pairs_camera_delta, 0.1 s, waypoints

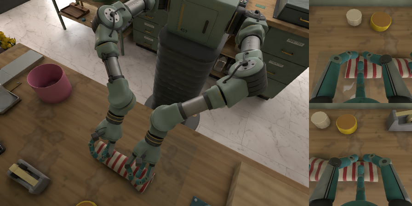R -200 195 626, -39 89 23, -62 -44 66, 23, tips 0 -15 146, 13 8 146, -24 15 150. L -65 260 593, -39 89 23, -90 -32 -30, 19, tips 0 15 146, 13 -8 146, -20 -12 149. Base. Camera 1619, 7 -55 -83

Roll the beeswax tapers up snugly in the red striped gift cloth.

R: position x=+1 y=-2 z=+0 rotation rx=+0.3 ry=+0.1 rz=+0.0 grip=-8 thumb thumb_x=+0 thumb_y=+0 thumb_z=+0 index index_x=+0 index_y=+0 index_z=+0 middle middle_x=+11 middle_y=-7 middle_z=-4 | L: position x=+2 y=-2 z=+0 rotation rx=+0.3 ry=+0.1 rz=-0.1 grip=-4 thumb thumb_x=+0 thumb_y=+0 thumb_z=+1 index index_x=+1 index_y=-1 index_z=+0 middle middle_x=+6 middle_y=+4 middle_z=-3 | base forward=+0 left=+0 turn_left=+0.0
